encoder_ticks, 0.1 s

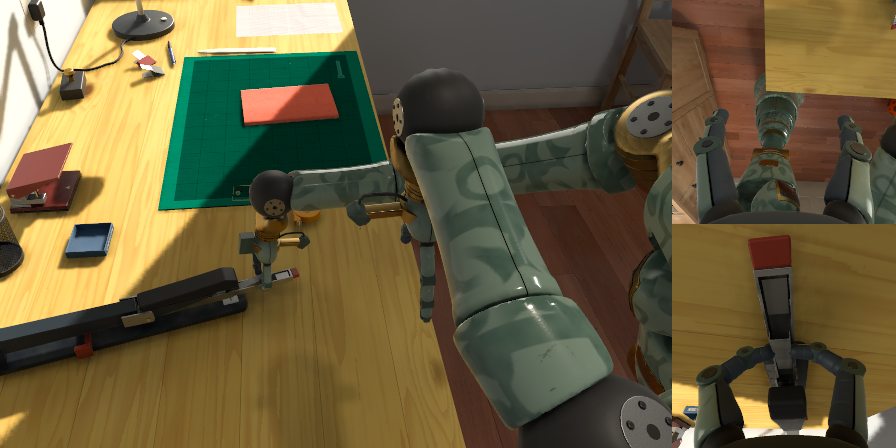R joints 55 33 -36 52 49 -79 -101, 524 -299 32, 18 5 -98, -23 97 1, 10, tips 0 -12 84, 0 9 84. L joints 109 14 -77 95 -75 105 -5, 357 -32 325, 0 0 -100, 0 -100 0, 83, tips 0 50 96, 0 -49 97. Torso joints 335. Camera 473 350 740, -8 -74 -67, -100 9 1
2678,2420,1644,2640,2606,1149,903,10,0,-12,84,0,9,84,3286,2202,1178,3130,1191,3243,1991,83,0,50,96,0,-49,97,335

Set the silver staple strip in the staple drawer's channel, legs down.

2677,2419,1644,2638,2606,1151,903,0,0,-10,83,0,5,83,3286,2202,1177,3130,1191,3243,1991,83,0,50,96,0,-49,97,335
